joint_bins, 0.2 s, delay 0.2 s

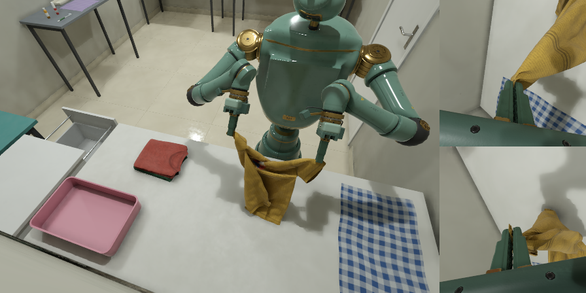R joints 59 35 -37 133 149 165 82, 460 -197 352, 60 -1 -80, -79 16 -59, 4. L joints 77 30 -62 125 99 -140 39, 485 113 349, 64 1 -77, -77 0 -64, 2. Torso joints 388. Base. Camera 993 -38 964, -58 -23 -78, -32 95 -3

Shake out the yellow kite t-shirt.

144 127 125 130 125 125 125 1 132 135 139 137 126 124 124 0 128 128 128 128
